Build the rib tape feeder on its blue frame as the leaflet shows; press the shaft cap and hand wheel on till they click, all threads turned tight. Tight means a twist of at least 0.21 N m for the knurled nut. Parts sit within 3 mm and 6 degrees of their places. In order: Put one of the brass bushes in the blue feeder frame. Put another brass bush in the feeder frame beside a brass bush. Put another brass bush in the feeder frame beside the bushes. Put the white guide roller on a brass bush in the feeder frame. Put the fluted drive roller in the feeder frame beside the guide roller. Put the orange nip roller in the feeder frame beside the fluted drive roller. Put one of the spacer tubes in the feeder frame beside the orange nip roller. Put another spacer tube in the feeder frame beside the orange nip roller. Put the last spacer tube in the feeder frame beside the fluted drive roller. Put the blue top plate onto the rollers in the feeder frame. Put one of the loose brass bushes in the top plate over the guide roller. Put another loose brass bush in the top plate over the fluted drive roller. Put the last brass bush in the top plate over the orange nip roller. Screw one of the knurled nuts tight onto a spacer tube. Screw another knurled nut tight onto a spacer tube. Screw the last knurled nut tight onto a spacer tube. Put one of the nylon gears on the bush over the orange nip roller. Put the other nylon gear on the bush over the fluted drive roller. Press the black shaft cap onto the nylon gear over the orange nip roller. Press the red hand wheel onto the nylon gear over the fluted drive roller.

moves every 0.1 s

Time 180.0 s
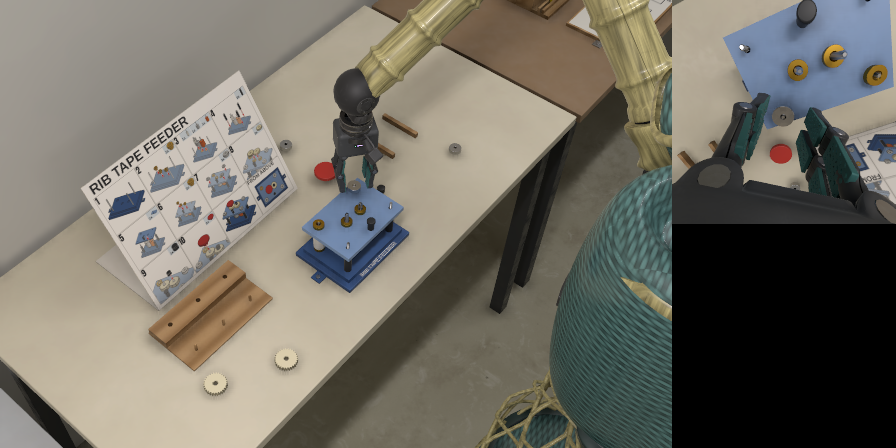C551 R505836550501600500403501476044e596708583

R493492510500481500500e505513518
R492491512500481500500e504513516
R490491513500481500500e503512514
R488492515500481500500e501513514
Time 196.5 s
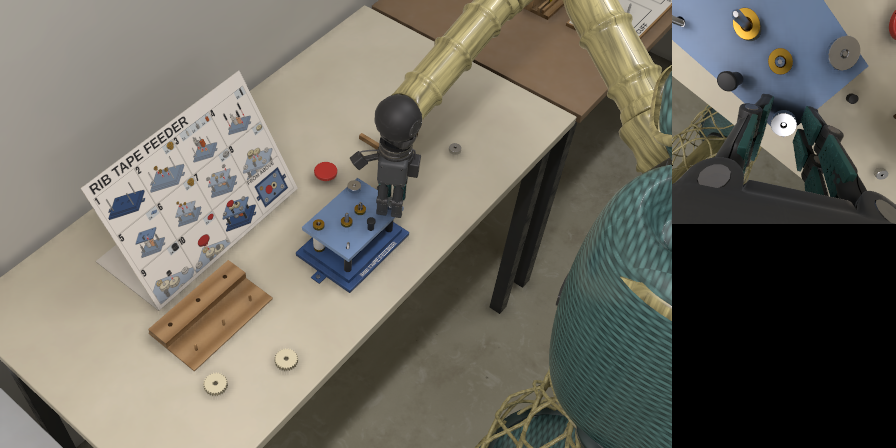C551 R524842538501600501520499598036e605753620

R500500499500451500500
R500500499500470500500
R500500500500490500500
hold
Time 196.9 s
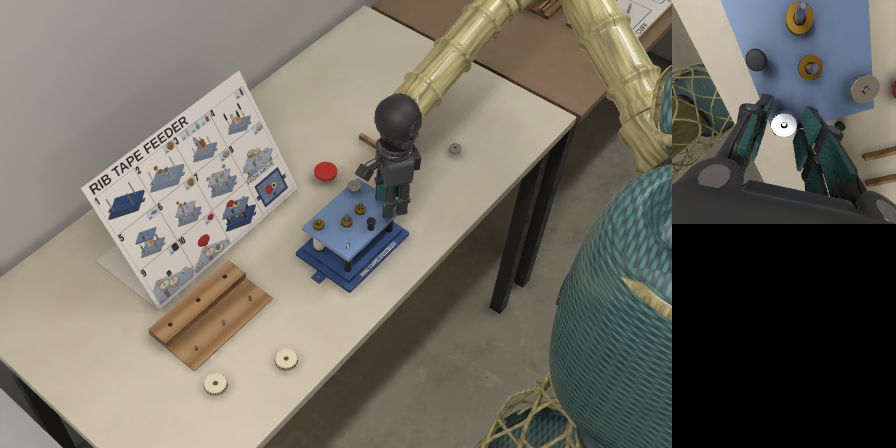C551 R524842538501600500473500596036e605756621

hold
R500500500500500500478
hold
hold
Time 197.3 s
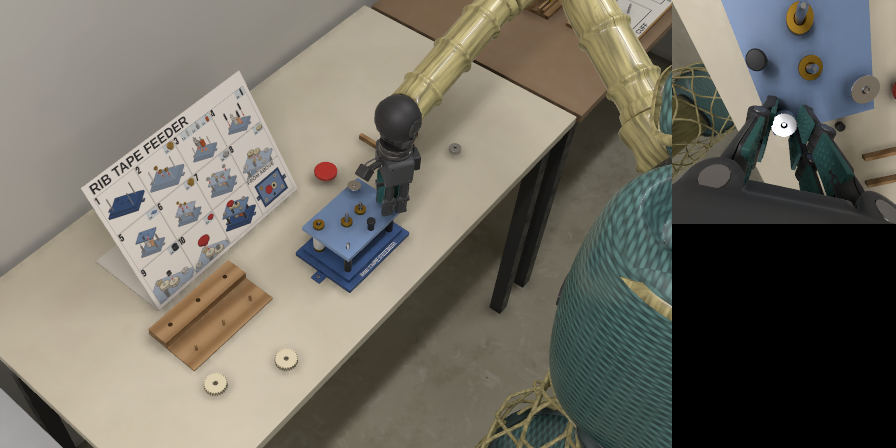C551 R524842538501600500473500596024e605756621

hold
R500499500500504500500
R500499500500522500500e501499500
R500500499500541500500
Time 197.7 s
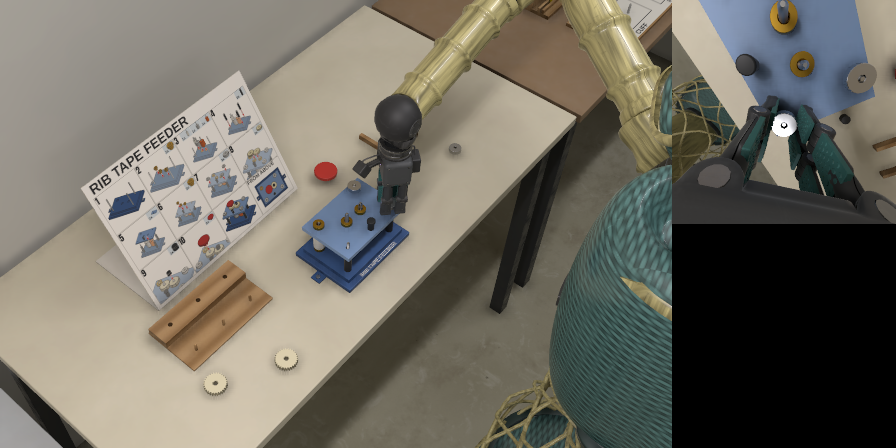C551 R524842538501600500487500599024e605756621

R500500499500550500500e500489496
R500499499500552500500
R500499500500553500500e500488495
R500499500500552500500
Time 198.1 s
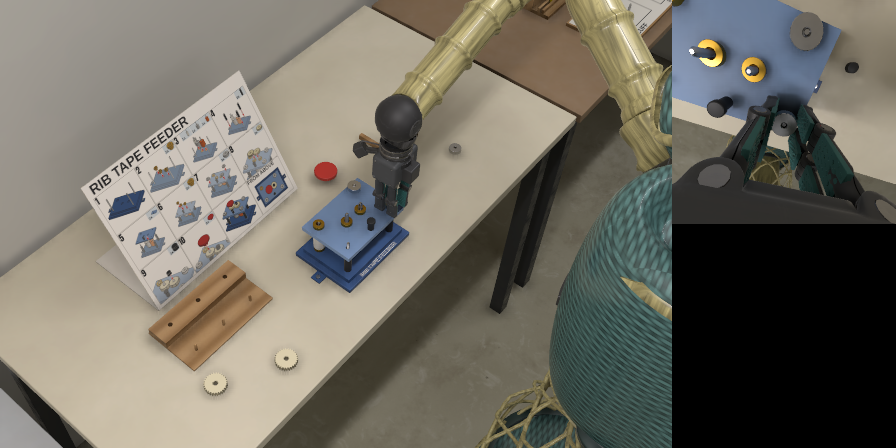C551 R524842538500600500568499574024e605750619

R500499500500552500500e500488495
R500500499500552500500
R500499499500552500500e499487493
R500499499500552499500
